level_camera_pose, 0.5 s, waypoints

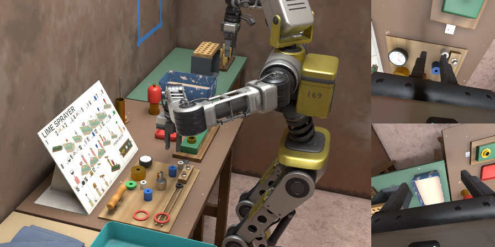R 214 741 2066, 0 100 0, -30 0 -95, 110. L -11 935 1578, 0 100 1, 94 0 -34, 28. Base. Camera 1021, 2 47 88, 100 -4 0
R554685767500600500470500405110 L497734645500600501594500466028 B500500500

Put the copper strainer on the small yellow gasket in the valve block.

L486736619500600500599500483028
